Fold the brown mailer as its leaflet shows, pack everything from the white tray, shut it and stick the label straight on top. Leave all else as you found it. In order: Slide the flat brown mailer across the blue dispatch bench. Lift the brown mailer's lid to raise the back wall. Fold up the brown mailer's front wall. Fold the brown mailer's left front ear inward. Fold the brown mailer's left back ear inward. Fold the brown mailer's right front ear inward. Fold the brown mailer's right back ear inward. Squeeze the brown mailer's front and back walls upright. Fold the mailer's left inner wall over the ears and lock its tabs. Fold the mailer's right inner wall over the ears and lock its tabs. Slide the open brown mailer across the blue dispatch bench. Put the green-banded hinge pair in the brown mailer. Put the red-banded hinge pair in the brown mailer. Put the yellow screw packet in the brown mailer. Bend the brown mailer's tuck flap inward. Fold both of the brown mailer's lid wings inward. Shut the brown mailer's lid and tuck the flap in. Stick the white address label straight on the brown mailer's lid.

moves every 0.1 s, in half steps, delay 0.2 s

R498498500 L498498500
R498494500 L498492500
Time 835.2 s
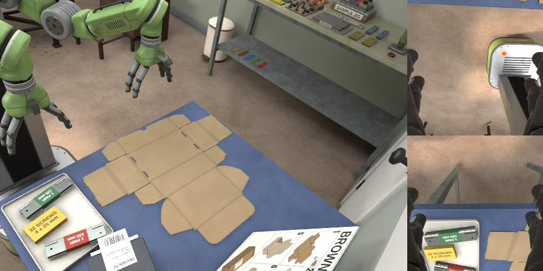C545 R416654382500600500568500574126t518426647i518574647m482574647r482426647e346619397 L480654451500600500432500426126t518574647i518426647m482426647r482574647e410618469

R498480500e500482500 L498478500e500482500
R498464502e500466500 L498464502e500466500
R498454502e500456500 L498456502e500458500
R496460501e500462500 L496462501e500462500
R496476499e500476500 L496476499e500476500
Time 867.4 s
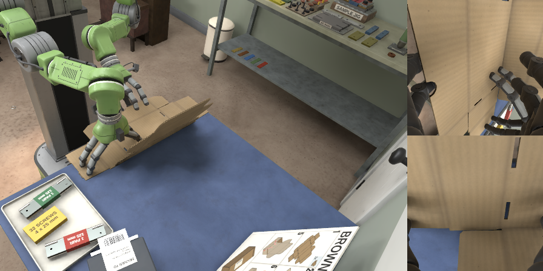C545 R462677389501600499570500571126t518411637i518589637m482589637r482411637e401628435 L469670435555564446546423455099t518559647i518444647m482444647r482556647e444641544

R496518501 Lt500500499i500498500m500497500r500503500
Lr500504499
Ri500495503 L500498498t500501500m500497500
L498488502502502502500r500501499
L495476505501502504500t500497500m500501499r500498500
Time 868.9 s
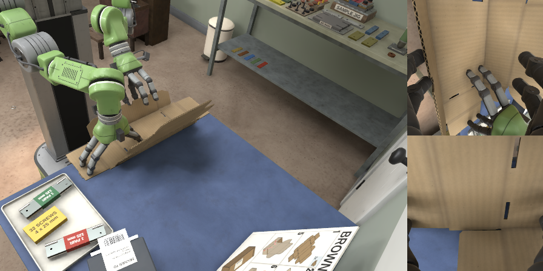C545 R463677389501600499571500571126t519411636i518588637m482587638r482412637e401628435 L477655428545577455554436446106t518559647i518436646m482436646r482558647e442640527

L535506462497498496500t500503500i500503501m500502502r500503500
L528512469m500503502
L516510482496500498500m500504502
Li500505501m500505501
Lm500506501
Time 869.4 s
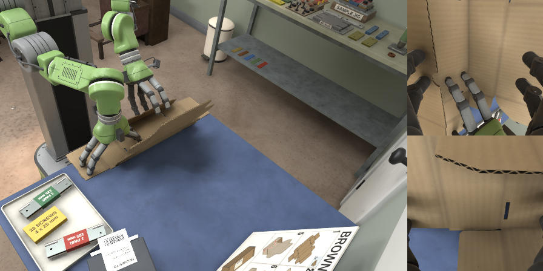C545 R463677389502600499571500571126t519411636i518588637m482587638r482412637e401628435 L486655419545577456555437445111t518563647i518435646m482434646r482562647e444639515

Lm500506501
Li500505502m500506501
Lm500506501
Lm500506501
hold
Lm500505501
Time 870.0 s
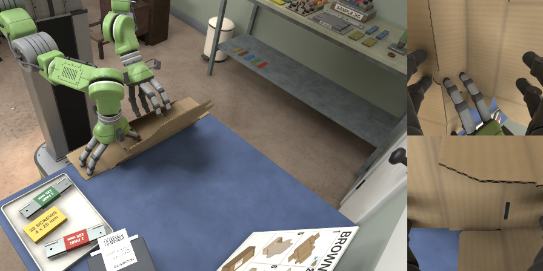C545 R463677389502600499571500571126t519411636i518588637m482587638r482412637e401628435 L486655419545577455555436446110t518563647i518437647m482437646r482562647e444639515

hold
Li500504500
hold
L500498502t500503500i500501500m500501501r500504500
L490488519502502500500t500508500i500494501m500494502r500509500
L479480540504502502500t500502500i500498501m500499501r500502500
L475486557498502498500t500505500i500493500m500494500r500504500
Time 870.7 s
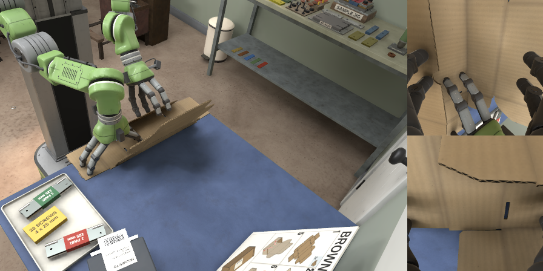C545 R463677389502600499571500571126t519411636i518588637m482588638r482412637e401628435 L486655419545577455555436446111t519565647i518437647m482437647r482565647e444639515

L481498566494498497500t500506500i500491500m500492500r500505500
L501514569496480512500i500492499m500491499
L524524568502460531500i500497499m500497499
L536530565505450541500
L538532563506448545500i500501500
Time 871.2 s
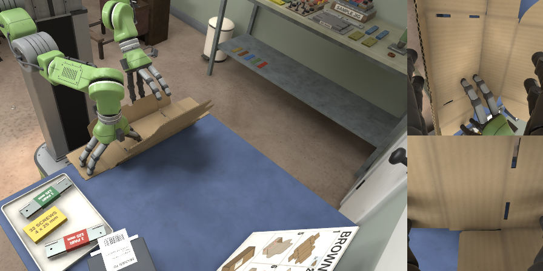C545 R463677389502600499571500571126t518411636i518588637m482588638r482412637e401628435 L483654434544579457562439451126t519574647i518425647m482425647r482574647e442639528

L538532565506448545500
L542532568509452543500t500497500i500503500m500503500r500497500
L553536573518466537500t500495500i500505500m500505500r500495500
L563536575525480527500i500505500m500505500
L561530558522490517500t500497500i500501500m500501500r500499500e525496475
